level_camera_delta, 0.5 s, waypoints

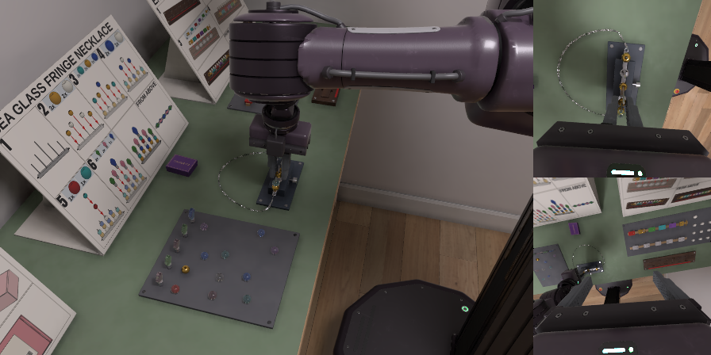R 10 365 982, 0 100 0, 35 0 94, 110. L 29 674 735, 0 100 0, 97 0 -26, 13. Camera 724, 0 68 73, 100 -1 0

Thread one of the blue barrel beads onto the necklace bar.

R500498500500500500500 L500500500500500500515
